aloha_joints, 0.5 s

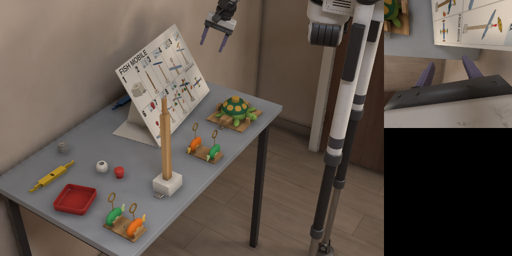R joints 78 93 -86 125 -90 72 -60, 680 -63 188, 28 18 -94, 91 27 32, 66. Torso joints 667. Base. Camera -111 1557 1040, 39 -72 -57, -88 -47 0
[1.362, 1.625, -1.509, 2.185, -1.571, 1.262, -1.039, 0.60, 0.667, 0.000, 0.000, 0.000]

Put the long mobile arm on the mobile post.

[1.203, 1.430, -1.532, 1.673, -1.330, 1.259, -1.296, 0.60, 0.667, 0.000, 0.000, 0.000]
